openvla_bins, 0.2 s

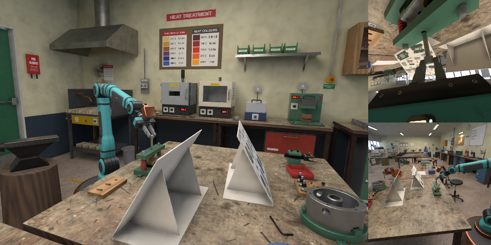R -176 66 1128, 51 68 -53, 77 -8 64, 21. Base. Camera 445, 2 -99 -17

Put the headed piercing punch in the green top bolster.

128 132 129 128 128 128 1 128 128 128
